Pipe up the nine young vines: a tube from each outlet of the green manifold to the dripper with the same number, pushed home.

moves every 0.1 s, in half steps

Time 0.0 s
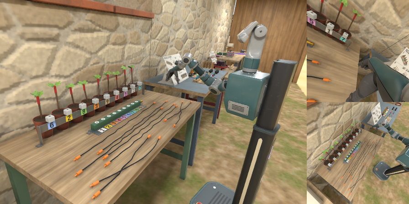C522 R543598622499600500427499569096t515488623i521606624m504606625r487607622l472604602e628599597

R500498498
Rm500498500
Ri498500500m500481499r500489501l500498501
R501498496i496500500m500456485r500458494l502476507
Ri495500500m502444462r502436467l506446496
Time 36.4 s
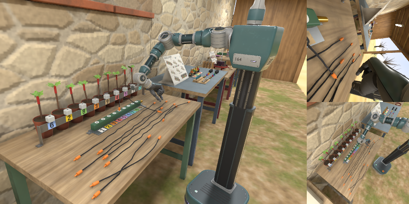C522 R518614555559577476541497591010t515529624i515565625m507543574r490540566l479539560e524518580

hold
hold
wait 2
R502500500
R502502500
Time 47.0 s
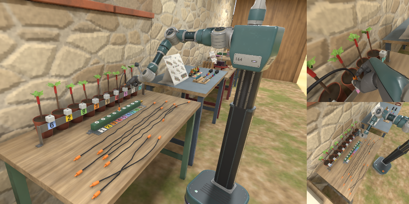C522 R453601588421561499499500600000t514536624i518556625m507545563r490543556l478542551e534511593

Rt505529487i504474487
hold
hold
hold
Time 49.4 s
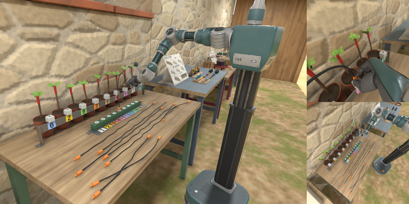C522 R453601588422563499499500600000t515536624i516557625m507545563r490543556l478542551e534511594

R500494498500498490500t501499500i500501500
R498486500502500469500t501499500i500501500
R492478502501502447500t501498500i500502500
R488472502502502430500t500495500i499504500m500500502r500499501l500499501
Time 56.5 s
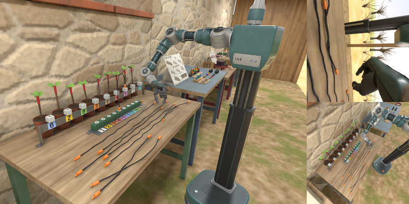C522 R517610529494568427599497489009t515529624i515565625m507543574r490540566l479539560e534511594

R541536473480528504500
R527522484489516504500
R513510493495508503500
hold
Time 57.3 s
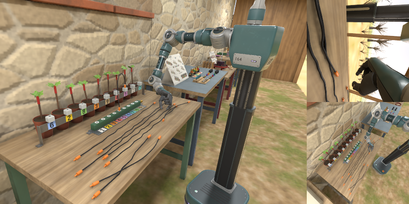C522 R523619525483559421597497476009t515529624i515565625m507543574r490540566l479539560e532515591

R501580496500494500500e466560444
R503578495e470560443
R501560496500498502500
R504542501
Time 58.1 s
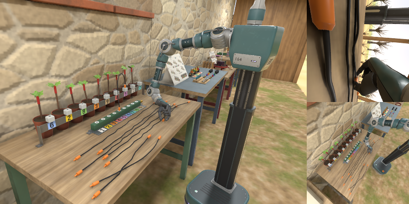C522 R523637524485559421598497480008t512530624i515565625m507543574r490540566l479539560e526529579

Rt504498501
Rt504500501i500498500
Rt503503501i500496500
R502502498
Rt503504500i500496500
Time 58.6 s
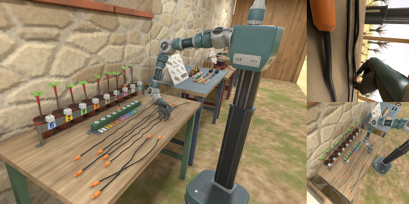C522 R523637525485559421598497479005t512532624i515562625m507543574r490540566l479539560e526529579

Rt503505500i500496500
Ri501495500
Rt504505500i501495500
Rt504506500i501494500
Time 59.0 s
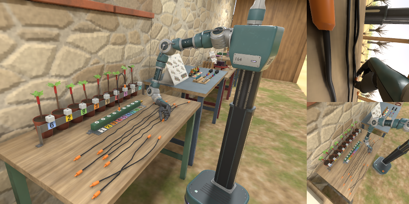C522 R523637524485559421598497480002t512534625i516559626m507543574r490540566l479539560e526529579

Rt503503499i500497499
Rt504509498i502491497r500500499l500501499
Rt504515496i502485495m500500497r500500497l501500497
Rt505518495i503483494
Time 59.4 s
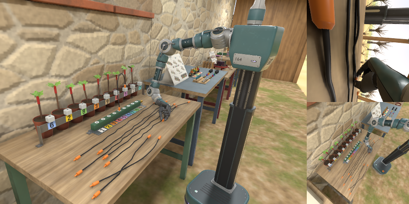C522 R523637524485559421598497480000t512535625i516558626m507543572r490540564l479539558e526529579

Rm500500497r500500497l501500497
Rm500500497r500500497l501500497
Rm500500497
Rm500500497r500500497l500500498
Rm500500497r500500497l500500498
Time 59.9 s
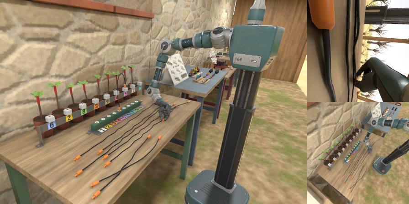C522 R523637524485559421598497480000t512536625i516557626m507544569r491540561l480539555e526529579

R502496498
R502486498m500500497r499501497l500501498
R500472500504498499500
R499458504508494498500t504512496i502488496m500500497
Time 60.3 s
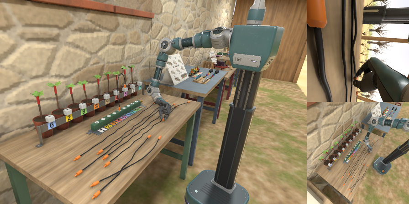C522 R522634524486560421598497480000t513536625i516557626m507544565r490540558l479540552e526527580

R492450510516490497500t503509498i501492498m500501498r500502499l500501499
R485448515526484497500m500501500r500502500l500501500
R478452523538476496500t502510497i501490497
R471458528546472496500
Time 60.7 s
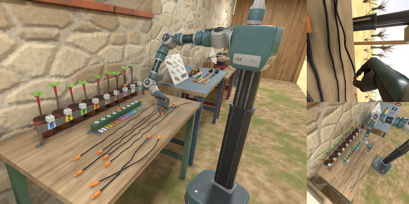C522 R520625528496573432600497491001t514535625i516558626m507545564r490542557l478541552e528517586

R468462531553468499500t502511497i502488496
R466464532558468502500t502512496i502487495m500500499r500500499
R468466531558468506500t502514496i503486495l500501499
R470466533557466511500t502516495i502485495r500501499
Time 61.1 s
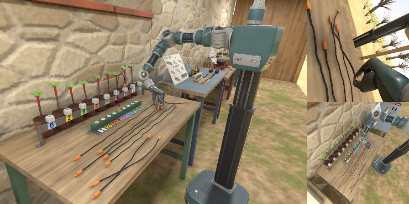C522 R513619535505592461600498509001t514535625i516557626m507545564r490542557l478541552e527514585

R470468533556466515500t502517494i502484494
R472468532557466517500i502484494e477496466
R472472532555466517500m500500499e476494462
R470476535551464518500e478496464
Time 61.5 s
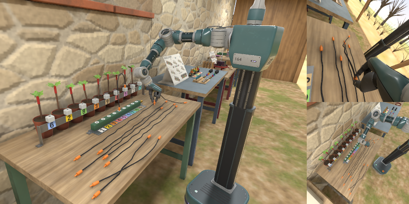C522 R505612545497600504594501535000t513535625i516557626m507545563r490543556l478542551e523513579

R471486539543458520500e484502473
R472494543537452521500e493508485
R471504547529446521500
R468512552522442518500
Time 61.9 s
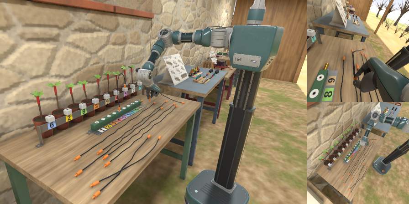C522 R497610554477594526577501564000t513535625i516557626m507545563r490543556l478542551e522514576

R466516554518440519500
R468518554516440519500
R468518554512440520500e524508536
R468518554510440520500e527506541
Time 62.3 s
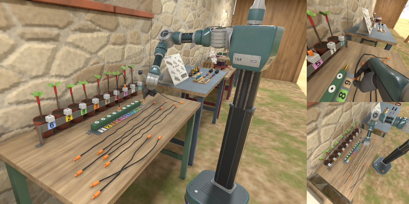C522 R489614565454586522544501590000t513535625i516557626m507545563r490543556l478542551e524515581

R472514551508446521500
R476512542504454518500
R484510532503466514500
R490506520502478510500
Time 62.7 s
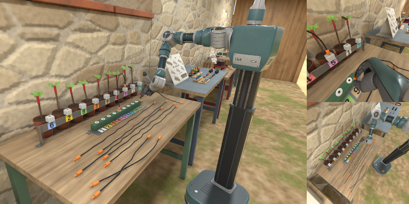C522 R482617573439579507512500599000t513535625i516557626m507545563r490543556l478542551e529515587

R496502511501490504500t503514496i503486495r500500499
Rt503510497i502490497
Rt502509497i501492497m500500501r499500500
Rm500500502r500499501l501499501
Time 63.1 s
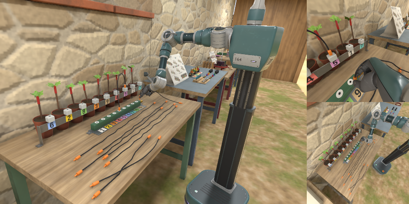C522 R482617575437578505507500600001t514535625i516557626m507545563r490543556l478542551e530515588

Rr500499502
Rt501509498
hold
hold
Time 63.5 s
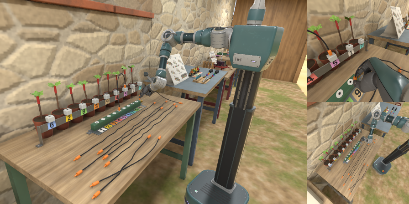C522 R482617575437578505508500600001t514535625i516558626m507545564r490542558l479541552e530515588

R490502500499500496500
R472508504498500492500
R468510505498500490500
R476508503500500492500
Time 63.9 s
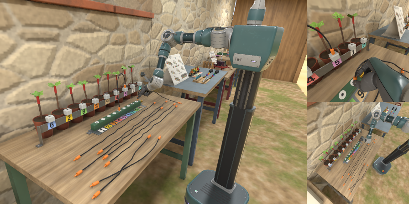C522 R478618575440580504508501600001t514535625i516558626m507545564r490542558l479541552e529515587

R490506500
R498506500
R502506502
R502506502
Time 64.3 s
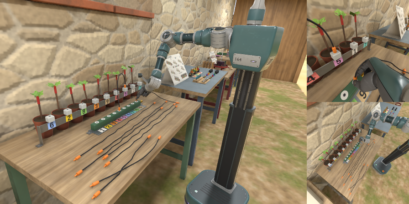C522 R475620575442582504508500600001t514535625i516558626m507545564r490542558l479541552e528516586

R504506499
R504506499
hold
hold
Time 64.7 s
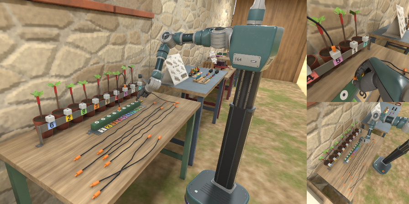C522 R475622575442581504508500600001t514535625i516558626m507545564r490542558l479541552e527516585

R504502497m499500501l500500501
R503502495t502513496i502487496
R503504495t502517494i503483494m499500500r500501499l500501500
R504508497t503520493i504480493m500500499l500501499
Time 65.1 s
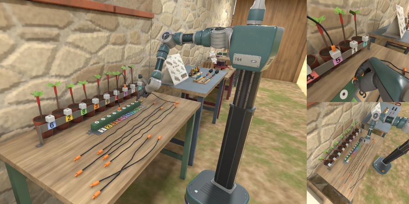C522 R476622575442581505508500600000t514536625i516557626m506545565r490542558l478541553e527517584

R504512497t503523492i504478491m500500498
R504512497t503525490i503475489r500500499l500500499
R502508500t504527488i501473486
Rt504530487i504470485
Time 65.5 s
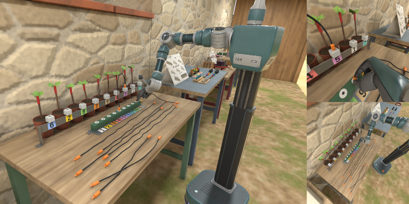C522 R476623575442581505508500600000t514537625i517557626m506545563r490543557l478542552e526517583

R500502500
R500498498
R500498498
hold
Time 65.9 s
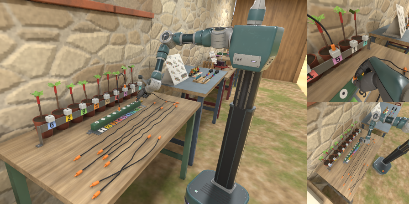C522 R476623575442581504508500600000t513537624i516557626m506545563r490543556l478542551e527517584

hold
hold
R502498498500500498500t506529487
R502496498t505521491i504479490m500500502r500500501l501499501
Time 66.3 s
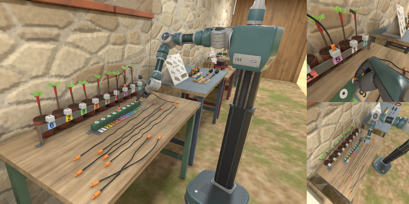C522 R476623575443582504508500600000t513537624i516557626m506545563r490543556l478542551e527517584

R500496500499500496500t503505498i501495497m500497504r500497503l501498505
R500494500498498492500t503494500i500506499m500499509r500497507l500499505
R498488500498500480500t503492500i499507500m500500508r500498508l500499504
R496482501497500466500t503492500i499507500m500501506
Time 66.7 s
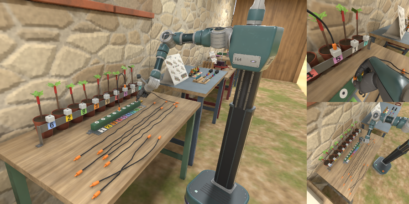C522 R475622575449586504507500600004t515533624i516561625m506543571r490540563l478540556e528516585

R493478504496500452500t501496500i499506500l500500502
R491480504497500446500t500499500m500500502
R490484502497500447500
R492490500497498456500l501500501
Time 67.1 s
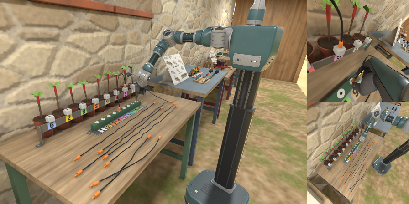C522 R474619575478598502508500600011t515529624i515566625m506544574r490540566l478540558e528514586

R496494499496498472500l501499502
Ri500499500l501499501
hold
Ri500498500
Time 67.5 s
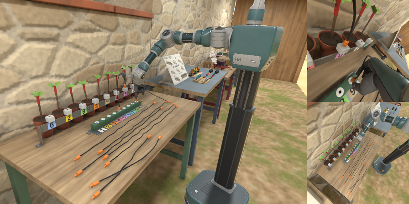C522 R474618575495600500507501600011t515529624i515566625m506544575r490540566l479539559e527514584

Rt500502500
Rt500505500i500496500
hold
R502498502t499504500i500496500
